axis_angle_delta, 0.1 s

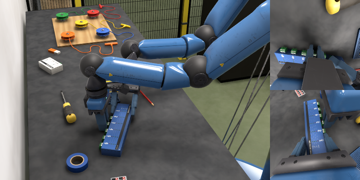R 570 172 880, 7 70 -71, 99 -11 0, 60. L 629 231 865, -11 2 -99, -12 -99 0, 15. Base. Camera 475 1090 1565, 5 -84 -54, -100 -6 0

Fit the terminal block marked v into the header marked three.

right position: 0.7 -0.1 -0.2; rotation: 0.02 -0.37 -0.93 2.7; gripper: 5.0
left position: -0.8 0.1 -0.2; rotation: -0.06 1.00 0.00 1.5; gripper: 0.0
base: 0.0 0.0 0.0
